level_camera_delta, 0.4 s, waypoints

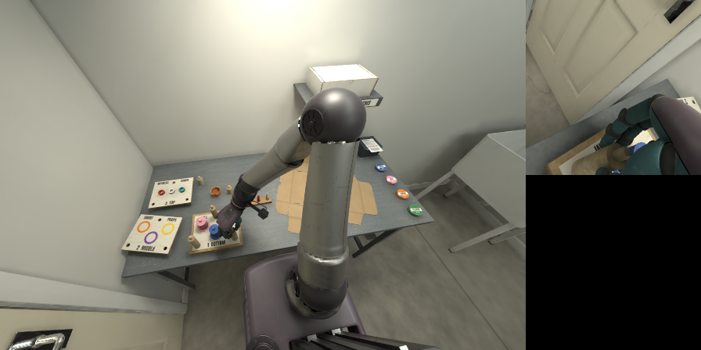R -118 673 264, 0 100 0, -76 0 -65, 19, tips 15 30 124, 24 63 125, 6 64 125, -11 42 56, -22 42 51. Base. Camera 786, 0 78 63, 100 0 0

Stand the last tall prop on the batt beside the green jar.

R501515500501500501485t501513497i499495498m500494498r500500500l501499500 B500500500
